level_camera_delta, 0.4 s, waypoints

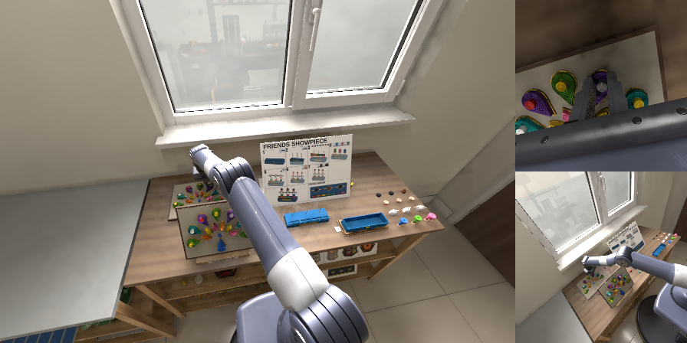R -236 745 660, -2 98 17, 99 -1 17, 18. Base. Camera 785, 0 71 71, 100 0 0

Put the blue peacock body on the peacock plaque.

R502474490 B500500500
